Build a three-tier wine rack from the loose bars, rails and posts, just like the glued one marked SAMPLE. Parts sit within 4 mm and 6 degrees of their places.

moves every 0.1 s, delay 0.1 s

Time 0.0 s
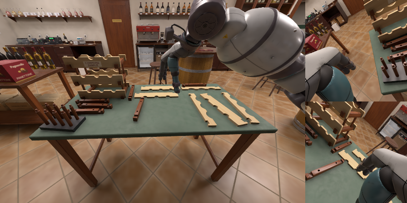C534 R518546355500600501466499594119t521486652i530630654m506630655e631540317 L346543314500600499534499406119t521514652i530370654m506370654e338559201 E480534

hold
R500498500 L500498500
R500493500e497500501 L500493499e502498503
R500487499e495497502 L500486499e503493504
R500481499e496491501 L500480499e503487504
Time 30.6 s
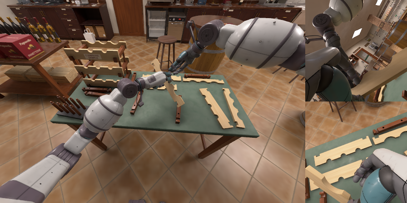C550 R531589387427567487547563562043t521526653i530590654m506590654e635538292 L521603372551563559427567492025t521468653i530423654m506423654e396632272 E505550

R493501502498504502500
hold
hold
hold
R496504500t500503500i500497500m500497500
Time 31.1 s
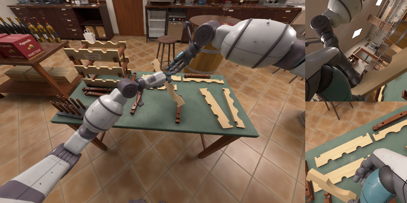C550 R529589388425565489548565559043t521526653i530590654m506590654e634539293 L521603372551563559427568492025t521468653i530423654m506423654e396632272 E505550

R491509499t500504500i500496500m500496500
R486513499499501499500i500496500m500496500e492501507
R484514498t500503500i500496500m500496500e491501508
R485513498t500503500i500496500m500496500e492503507
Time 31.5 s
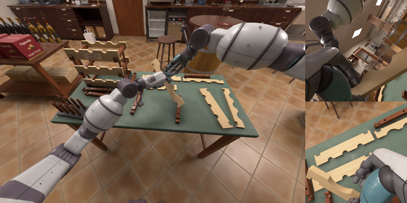C550 R523595388426566488549565558033t522531653i529585654m506584654e631540296 L521603372551563559427568492025t521468653i530423654m506423654e396632272 E505550

R487513497t500503500i500496500m500496500e494505505
R488509498t500503500i500495500m500496500
R490509498t500503500i500496500m500496500
R494506499t500503500i500495500m500496500
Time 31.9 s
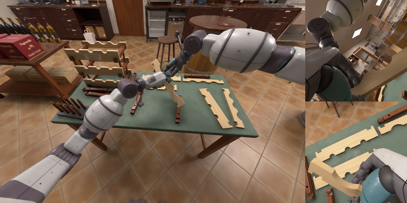C550 R518600387426566489549565558025t522534653i529579654m506579654e629542298 L521604372551563559427567492025t521468653i530423654m506423654e396632272 E505550

Rt500503500i500495500m500496500
R500500500t500504500i500495500m500496500
Ri500495500m500496500
Rt500504500i500495500m500496500
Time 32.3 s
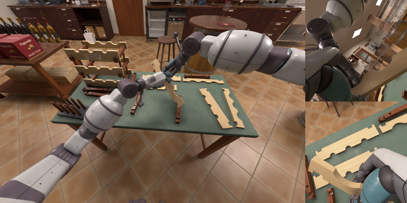C550 R518600387426566489549565558015t522538653i529573655m506574654e628542298 L521604372551563559427568492025t522468653i530423654m506423654e395632272 E505550

Rt500504500i500497500m500495500
Rt499504500i500501500m500495500
Rt499500500i500498500m500500499
Rt501509497i500491497m500497498 Lt502478494i499512496m500508497
Rt502520493i500485494m500494496 L500500500t500492499i500504499m500503499
Rt503527490i500482492m500491496 L500500499t500501500i501500500m500499500
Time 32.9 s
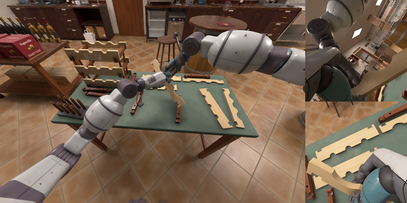C550 R518600387426566489549565558009t522542653i530570654m506572654e628542298 L521604372551563559427568492026t522469653i529422654m506422654e396632272 E505550

Li501499500
Rm501491496 Li500499500m500499500
Lt501500500i500499500
L499499499t501502500i500497500m500497500
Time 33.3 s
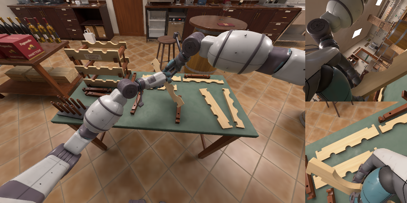C550 R518600387426566489549565558008t522542652i531570654m506572654e628542298 L521604372551563559427568492030t521471654i530421655m506421654e395632272 E505550

L496495496t500505500i500491500m500491500
L492490492t500508499i500488500m500488500
L489485486t500506500m500490500
L486483484t500502500
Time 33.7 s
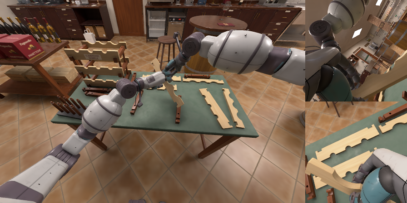C550 R518600387426566489549565558008t522542652i531570654m506572654e628542298 L518601370551563559427568492046t522477653i530411655m506411654e393631270 E505550

L487485485t500499500
L491489489
L496494495
L499498499
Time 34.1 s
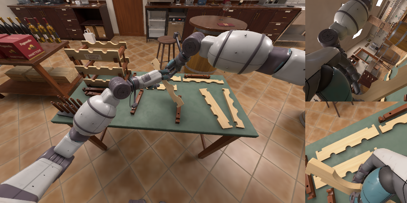C550 R518600387426566489549565558008t522542652i531570654m506572654e628543298 L514595364551563559427568492049t522477653i530408655m506408654e389630268 E505550

hold
hold
L496491500
L490482500498499501500
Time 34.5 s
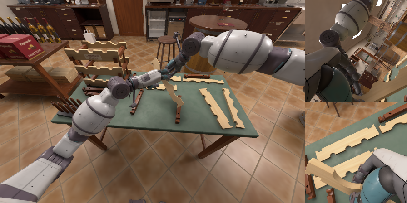C550 R518600387426566489549565558008t522542652i531570654m506572654e628542298 L512592364551563559427567491049t522477653i530408655m506407654e388629269 E505550

L478478501494497503500
L466479502491495505500e484485509
R498501500501498497500t504525491 L455481503489494506500e475479507
R496502500503496494500 L449485503487494506500e469474505
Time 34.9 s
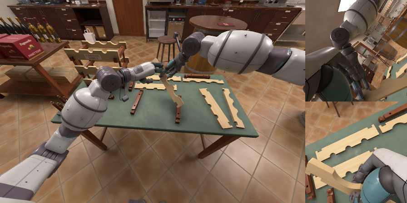C550 R517600387428568488549563560008t522542652i531570654m506572654e628542298 L496585365542574553423559477049t522477653i530408655m506407654e381623272 E505550

R492503501504494491500 L446489504487494507500
R490505501505492489500 L446493504487493507500
R489506501506491487500 L446495504486493507500
R489508501507490485500 L447496504486493507500
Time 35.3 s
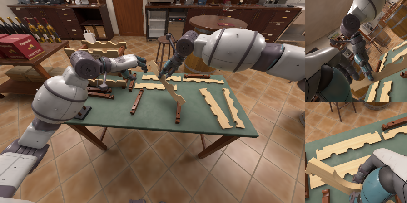C550 R514603387442580486551550570008t522542652i531570654m506572654e622539303 L473582366529587540421545459049t522477653i530408655m506407654e367610272 E505550

R488509501507490485500e479487515 L447496504486493507500
R488511500507490485500 L446497504486493507500
R488514500507490485500 L446497504487494507500
R488517500507490485500 L446497505487494508500e480472498
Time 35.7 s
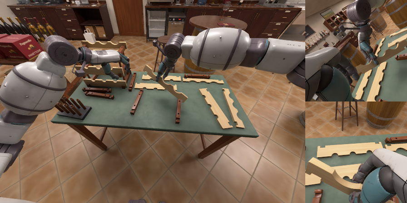C550 R510609388463592487548531582008t522542652i531570654m506572654e614535309 L449582367516596525422528444049t522477653i530408655m506407654e355596270 E505550

R488518500507490485500 L447497505486493508500
R488521500507490485500 L448497505486493507500
R488525500507490485500e473498514 L451496504487494507500
R488526500507490485500t505526490 L456495503489494506500
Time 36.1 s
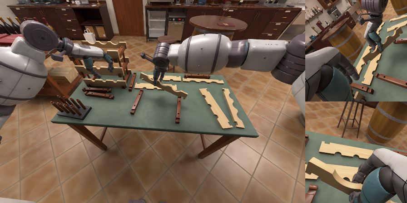C550 R506619388486599493540512591008t522542652i531570654m506572654e603534315 L427580369504600507426508434049t522477653i530408655m506407654e348585270 E505550

R489526500507491486500 L466496503492495505500
R490526499506492488500 L477497502494497504500
R493523499504494492500e483506507 L489497501
R497519499503497495500e487505505
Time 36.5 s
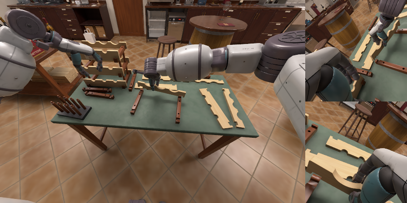C550 R503629388501600499532501595008t523542652i531570654m506572654e594536319 L418579369500600500428500430049t522477653i530408655m506407654e346580270 E505550

R499511500
hold
L500500500
hold
R500500500500499500500
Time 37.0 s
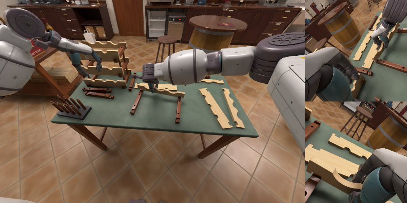C550 R503632388503600501531499595008t523542652i531570654m506572654e592538320 L418579369500600500428500430049t522477653i530408655m506407654e346580270 E505550

R500502500500498499500
R500504500499497499500
R499504500
R500501500500499500500
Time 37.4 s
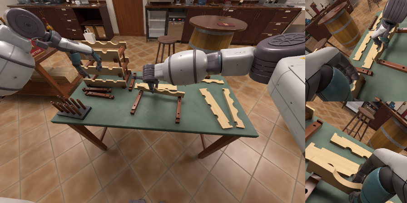C550 R503633389504600500528499596008t523542652i531570654m506572654e592538320 L418579369500600500428500430049t522477653i530408655m506407654e346580270 E505550

hold
hold
R500500500
R500502500
R500507500
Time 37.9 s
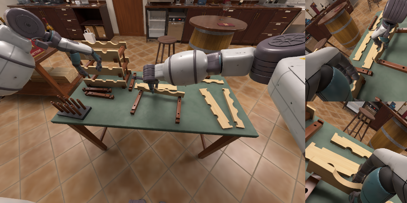C550 R503633389503600500528499596008t523542652i531570654m506572654e593538320 L418579369500600500428500430049t522477653i530408655m506407654e346580270 E505550

R500511500
R500508500
hold
hold
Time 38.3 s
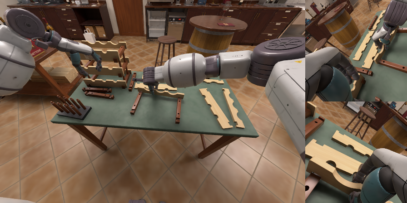C550 R503636389503600500528499596008t523542652i531570654m506572654e592541320 L418579369500600500428500430049t522477653i530408655m506407654e346580270 E505550

hold
R500503500
R500507500
R500510500e498503501
R501510500e498502501
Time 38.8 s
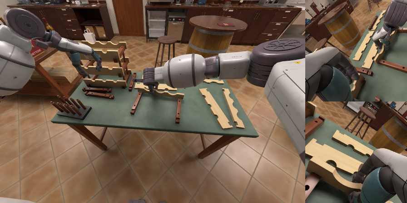C550 R503638389503600500528499596008t523542652i531570654m506572654e592542320 L418579369500600500428500430049t522477653i530408655m506407654e346580270 E505550

R501507500
hold
R500501500
hold
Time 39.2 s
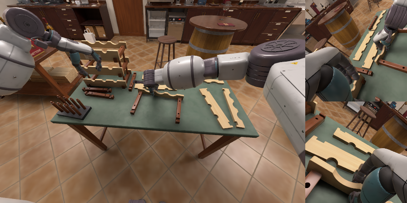C550 R503640389504600500528499596009t523542652i530570654m506572654e591542320 L418579369500600500428500430049t522477653i530408655m506407654e346580270 E505550

Rt503519493i498487495m500493497
R500500500t501507498i499495498m500498499
Rt500499500i501500500m500501500
Ri501501500
Rm500501500
R500500500t501500500i500501500m500501500
R500498500t500498500i500503500m500503500
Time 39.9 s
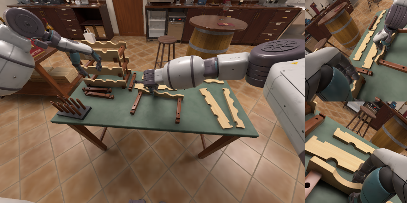C550 R503640388504600500528499596013t523540653i531572654m506574654e591542320 L418579369500600500428500430049t522477653i530408655m506407654e346580270 E505550

R500492500t500493500i500509500m500507500
R501483500t499489500i499513500m500510500
R502474502500499500500t499488500i499513500m500512500e506484498
R504470506500498500500t499489500i499511500m500512500e508480497
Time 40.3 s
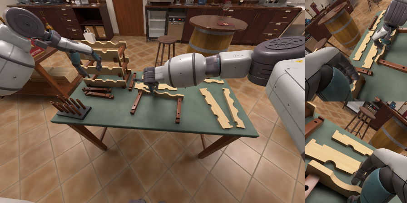C550 R504631389503600501527499596038t522528653i530587654m506586654e593538319 L418579369500600500428500431049t522477653i530408655m506407654e346580270 E505550

R509472517500496500500t500489500i500510500m500512500e510483496
R515478528501493501500t500489500i500511500m500511500e512488495
R519492536501491502500t500489500i500511500m500511500e514497494
R520505537501491502500t500489500i500511500m500511500e510505496
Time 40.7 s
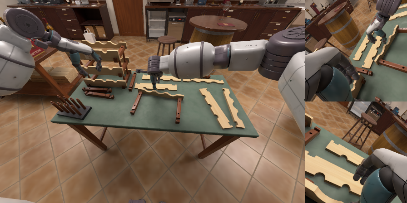C550 R509624399502600502518498598062t522517653i530599654m506599654e598533318 L418579369500600500428500430049t522477653i530408655m506407654e346580270 E505550

R518519531501492501500t500489500i500511500m500511500e507513497
R514524524502494501500t500489500i500511500m500510500e503516499
R508523514t500493500e500515500
R503519506501498501500e499512500
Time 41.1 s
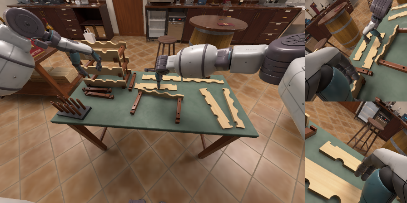C550 R515633409501600502510497600087t521504653i530612655m506611654e599538317 L418579369500600500428500430049t522477653i530408655m506407654e346580270 E505550

R500511502
hold
hold
hold
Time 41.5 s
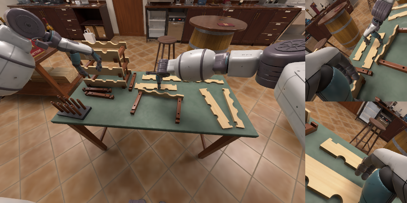C550 R515636410501600503508497600089t521503653i530613655m506612654e599541317 L418579369500600500428500430049t522477653i530408655m506407654e346580270 E505550

R500504500500501500500t500504500i500498500m500498500
R500508500t500508500i500495500m500495500
R500511500i500495500
R501512501t500506500i500495500m500495500
R501511500t500505500i500495500m500495500
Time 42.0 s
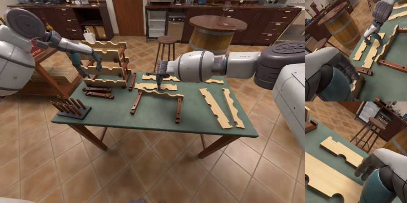C550 R515640410501600503509497600076t522511653i530607655m506607654e598544317 L418579369500600500428500430049t522477653i530408655m506407654e346580270 E505550

R500509500t500505500i500495500m500495500
R500505500t500505500i500495500m500495500
Ri500495500m499495500
Rt500505500i500495500m499495500
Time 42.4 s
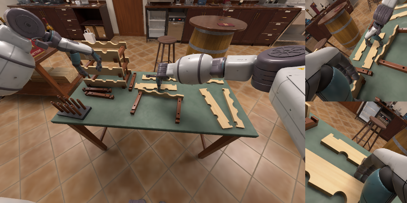C550 R515642410501600503509497600067t521514653i530602655m506601654e598545318 L418579369500600500428500430049t522477653i530408655m506407654e346580271 E505550

Ri500495500m500495500
Rt500500501i500495500m500501500
Rt501506500i500497500m500499500
Rt501517499i500492499m500496499
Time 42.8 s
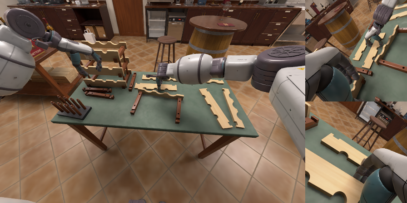C550 R515642410500600502509498600064t521514653i530597655m506599654e598545318 L418579369500600500428500430049t522477653i530408655m506407654e346580270 E505550

Rt502528496i499485498m500491499
Rt502530495i499483497m500491498
Rt502531495i499481497m500490498
Ri500481497
Rm501490498
R500501501 L502501501t500498500i499502500m500502500
R500493500e501493500 L508501501503501499500m500501500
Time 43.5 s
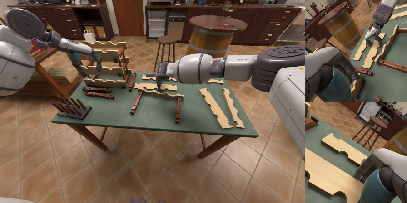C550 R515642410500600502509498600060t521516653i530596655m506597654e597545318 L418579369500600500428500430048t522477653i530409655m506408654e346580271 E505550

R500482500500501501500e504487499 L517501502506502498500t500491499i500506499m500503499
R498468496498503505500e509483497 L528502502510504498500t499498500i500501500m500502500
R496461491495506509500e513483495 L537502502514506497500t500495500i500504500m500502500
R495460488494508512500e516486493 L543503503517507496500t500502501i500498501m500500501
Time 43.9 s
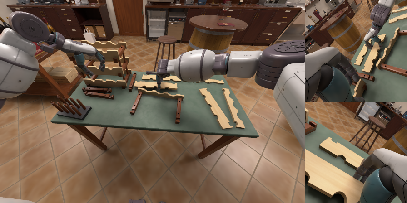C550 R515633409496600500513500599060t521516653i530597655m506597654e601539316 L427580370503599510425509434040t522472653i530412654m506410654e348585270 E505550

R494465486492509513500e516490492 L545504504517507495500i500498500
R493469486491509514500e517493491 L546505505517507495500
R493471486491509515500e517495491 L546505505518507495500
R494474485491510515500e515498492 L547506504518507495500
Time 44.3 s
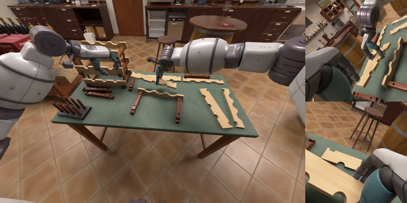C550 R510617402473596491525516595060t521516653i530597655m506597654e608535312 L450581373513592537420532449042t522473654i530410654m506410655e355597270 E505550

R494476486492510515500e514499492 L547504504518507496500
R493479485492509515500 L546505504518507496500
R493482485491509515500 L545506505518508495500
R493485485491509515500 L542506505517507495500
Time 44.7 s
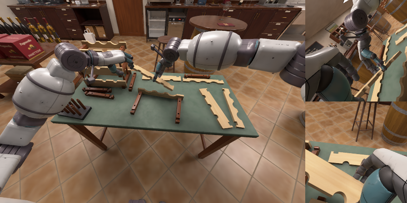C550 R507608396454588486533531589060t521516653i530597655m506597654e614536309 L467582376523580555418546466043t522473654i530410654m506410655e365610271 E505550

R493487485492510515500 L538505505515506496500
R494490485492510515500 L530505503511505497500e521520499
R494491485492509514500 L521503502508503498500e515515499
R494492486492508514500 L511502501
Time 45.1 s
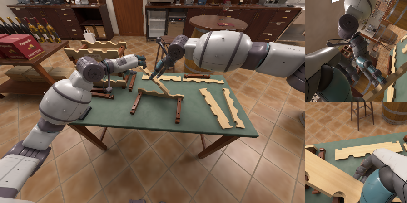C550 R503602389432572485536550578060t521517653i530597655m506597654e620540305 L483584378532566568419556483043t522473654i530410654m506410655e374618271 E505550

R494494486493507512500e512508491 L503501500502501499500
R495495490495506510500e509504493
R496495493496504507500 L499499500500500500500
R499498496
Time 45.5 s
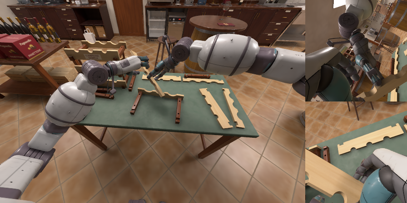C550 R500599384421560487535562571060t521517653i530597655m506597654e624542302 L484584378533565569419557485043t522473654i530410654m506410655e374618271 E505550

L500500500
R500500500
hold
hold
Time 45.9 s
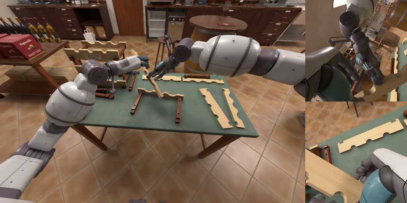C550 R500599384421559486535562570060t521517653i530597655m506597654e624543302 L484584378533565568419557485043t522473654i530410654m506410655e374618271 E505550

R500500500
L501502502t500495500i500503500m500504500
L503506506501499499500t500494500i500504500m500506500
L505510510t500494499i500504500
L506513512t500495499i500504500m500506499
